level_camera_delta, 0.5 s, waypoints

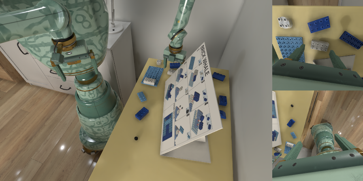R -236 374 436, 0 100 0, -97 0 -26, 110. L 171 599 704, 0 100 -1, 84 0 -54, 83. Base. Camera 646, -5 74 67, 100 7 0

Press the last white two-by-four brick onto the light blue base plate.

R500500500 L506506501500498499500 B500500500
